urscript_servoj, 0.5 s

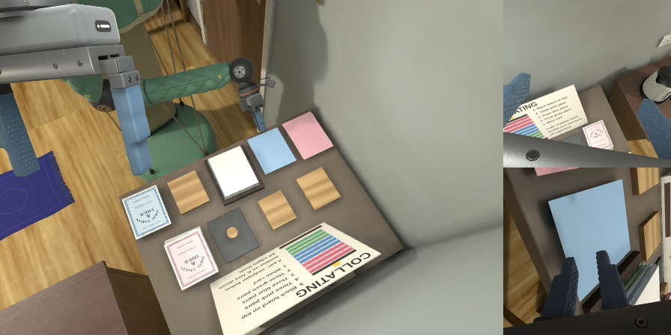R joints 1 -6 -55 100 -50 -83 -26, 546 208 850, 76 -18 -62, 61 -14 78, 20. L joints 120 13 -90 96 80 -67 43, 761 -239 1591, 62 -38 -69, -67 -71 -21, 110. Torso joints 873. Base. Camera 946 -195 1859, -28 25 -93, 64 77 2
servoj([0.0148, -0.0962, -0.9676, 1.7493, -0.8665, -1.4471, -0.4482]) # right
rq_move(208) # right
servoj([2.0890, 0.2288, -1.5664, 1.6774, 1.3991, -1.1639, 0.7444]) # left
rq_move(0) # left
set_torso([0.873])
set_base([0.000, 0.000, 0.0000])

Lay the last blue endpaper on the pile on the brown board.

servoj([0.0224, -0.0925, -0.9557, 1.6965, -0.8652, -1.4087, -0.4134]) # right
set_base([0.000, 0.000, 0.0003])
